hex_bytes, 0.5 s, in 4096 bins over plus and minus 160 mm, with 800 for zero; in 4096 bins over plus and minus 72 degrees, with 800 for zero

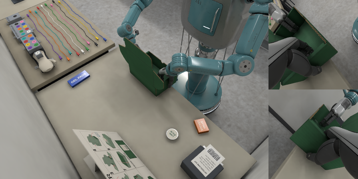R -30 886 824, 0 99 -12, 62 -10 -78, 6, tips 16 39 123, 21 59 123, 5 60 124. L 113 867 651, 8 97 -22, 62 -22 -75, 40, tips 15 -30 125, 21 -88 126, 4 -82 126. Base. Camera 1700, -6 81 58, 100 8 0

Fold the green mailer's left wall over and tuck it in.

800800800800800800FFF8008008008008008008008008007FC8187EB908805805A268037BC7F48017DA7F4800800800800800800
